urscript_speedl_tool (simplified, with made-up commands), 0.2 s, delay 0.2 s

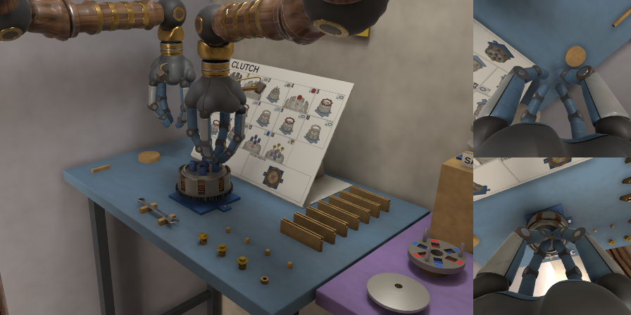R -42 375 975, 0 100 0, -33 0 -94, 13, tips 0 -16 179, 16 0 179, 0 16 179, -16 0 179. L -167 374 1233, 0 100 0, -79 0 -62, 26, tips 0 23 179, 23 0 179, 0 -23 179, -23 0 179. Base. Camera 1307, 0 36 93, 100 -1 0

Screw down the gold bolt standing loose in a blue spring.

right: speedl(in_tool([-0.006, 0.001, 0.037, 0.00, -0.02, 0.23]), a=5)
right: rq_move(239)
right: set_thumb([0.000, 0.000, 0.000])
right: set_index([0.000, 0.000, 0.000])
right: set_middle([0.000, 0.000, 0.000])
right: set_ring([0.000, 0.000, 0.000])
left: speedl(in_tool([0.000, 0.000, 0.000, 0.00, 0.00, 0.00]), a=5)
left: rq_move(220)
left: set_thumb([0.000, 0.000, 0.000])
left: set_index([0.000, 0.000, 0.000])
left: set_middle([0.000, 0.000, 0.000])
left: set_ring([0.000, 0.000, 0.000])
set_base([0.000, 0.000, 0.00])
